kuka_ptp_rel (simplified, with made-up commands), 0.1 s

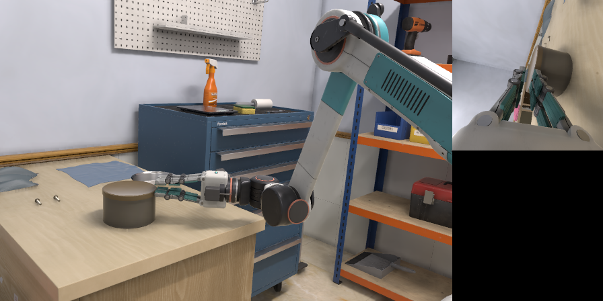R joints 18 65 159 90 64 0, 796 -5 93, 69 72 0, 0 0 -100, 17. Torso joints 19. Camera 17 552 390, 70 -69 -20, -69 -72 6

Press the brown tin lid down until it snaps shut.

; hold
